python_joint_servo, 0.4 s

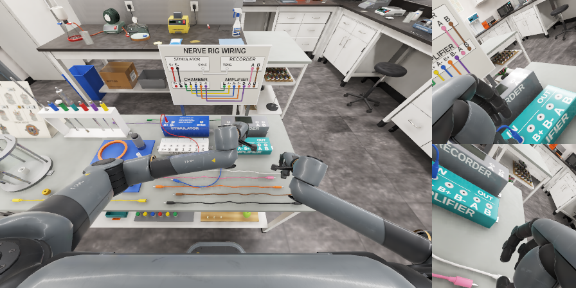R joints -8 68 -34 132 8 -67 80, 437 -287 82, -1 0 -100, 95 -31 -1, 9, tips 17 28 107, 25 64 109, 6 44 75, -13 41 66. L joints 47 26 -70 102 8 -61 73, 554 -120 146, 17 -19 -97, -92 33 -23, 28, tips 17 -25 123, 26 -69 124, 6 -69 124, -13 -40 67. Torso joints 715. Base. Head 0 52. Camera 125 0 663, 62 0 -79, 0 -100 0
right.servo_j([-0.135, 1.193, -0.594, 2.310, 0.141, -1.177, 1.401])
right.gripper.move(0.009)
right.move_thumb(0.017, 0.028, 0.107)
right.move_index(0.025, 0.064, 0.109)
right.move_middle(0.006, 0.044, 0.075)
right.move_ring(-0.013, 0.041, 0.066)
left.servo_j([0.822, 0.450, -1.230, 1.772, 0.143, -1.070, 1.280])
left.gripper.move(0.028)
left.move_thumb(0.017, -0.025, 0.123)
left.move_index(0.026, -0.069, 0.124)
left.move_middle(0.006, -0.069, 0.124)
left.move_ring(-0.013, -0.040, 0.067)
torso.move(0.715)
base.move(0.000, 0.000, 0.000)
head.move(0.000, 0.907)

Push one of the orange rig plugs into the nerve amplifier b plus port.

right.servo_j([-0.220, 1.169, -0.636, 2.284, 0.012, -1.105, 1.433])
right.move_thumb(0.017, 0.029, 0.107)
right.move_index(0.026, 0.064, 0.109)
left.servo_j([0.598, 0.521, -1.180, 2.042, -0.072, -1.097, 1.498])
left.gripper.move(0.027)
left.move_index(0.025, -0.069, 0.124)
